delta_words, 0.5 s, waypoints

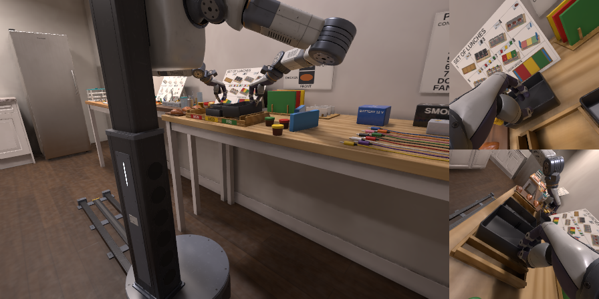R 139 119 1094, -11 98 18, -69 -20 70, 0, tips 15 43 123, 24 54 125, 6 54 125, -10 42 56, -22 42 51. L -24 122 1400, 15 98 14, -71 21 -67, 19, tips 15 -30 124, 23 -64 125, 7 -64 125, -10 -40 66, -22 -39 59. Base. Camera 1069, -1 30 95, 100 4 0

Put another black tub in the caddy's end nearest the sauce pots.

R left 2 down 17 near 2 tipleft 1t508543470i494474486m498477485r500500500l500500500 L right 0 close 1t500500500i500500500m500500500r500500500l500500500 B500500500
